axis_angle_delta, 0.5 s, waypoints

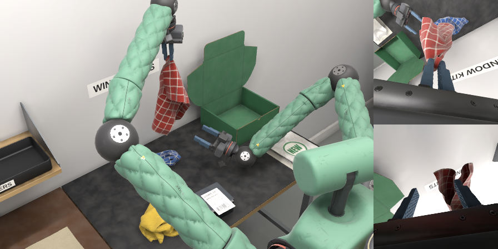R 764 -123 158, 88 40 26, -41 91 0, 72. L 810 -7 537, 12 -13 -98, 70 72 -1, 10. Base. Camera -289 776 1223, 63 -50 -59, -62 -78 -2

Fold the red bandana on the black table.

right position: 0.0 0.0 0.0
left position: 0.0 0.0 0.0; gripper: 0.5
base: 0.0 0.0 0.0
